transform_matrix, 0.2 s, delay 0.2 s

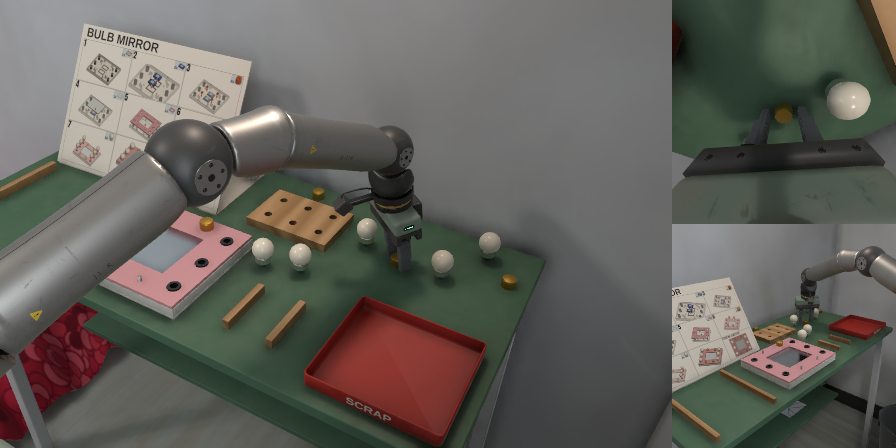R 741 -235 17, 13 -11 -98, 65 76 0, 39. Base. Camera -82 -535 702, 72 37 -58, 48 -88 3
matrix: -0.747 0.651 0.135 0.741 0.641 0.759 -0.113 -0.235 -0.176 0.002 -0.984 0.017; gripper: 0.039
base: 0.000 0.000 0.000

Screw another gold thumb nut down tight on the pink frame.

matrix: -0.747 0.651 0.135 0.741 0.641 0.759 -0.113 -0.235 -0.176 0.002 -0.984 0.021; gripper: 0.013
